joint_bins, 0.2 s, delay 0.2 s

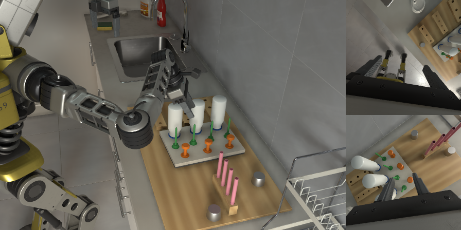R joints 73 88 -59 118 -112 98 82, 389 -472 229, 27 -38 -88, -83 -56 -2, 49. L joints 134 0 -102 66 -46 98 -115, 400 -50 396, 0 0 -100, 0 -100 0, 110. Torso joints 384. Base. Camera -454 -1072 949, 63 51 -58, 64 -77 2

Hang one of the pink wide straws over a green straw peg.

125 133 129 105 128 130 130 80 128 128 128 128 128 128 128 255 128 128 128 128
